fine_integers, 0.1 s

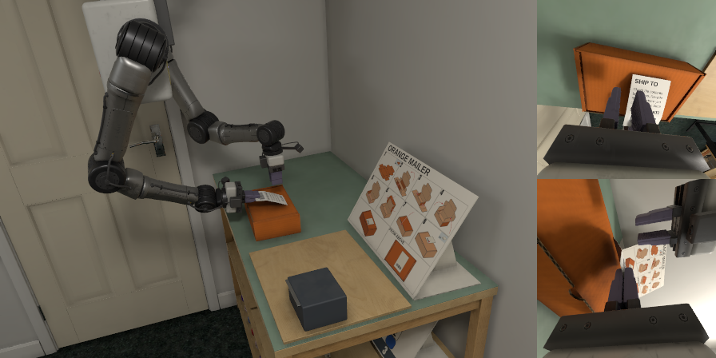R 295 -103 116, 99 -4 -14, 14 -1 99, 0. L 382 -61 144, 1 1 -100, -4 -100 -1, 20. Base. Camera 106 -1311 727, 18 89 -41, 97 -24 -10
29515,-10305,11611,13383,12782,11159,31,38164,-6106,14397,-31346,616,-133,2043,0,0,0

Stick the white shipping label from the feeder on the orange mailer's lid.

29344,-10366,10219,13379,12786,11162,20,39385,-8918,13018,-31418,605,-980,3043,12,8,0
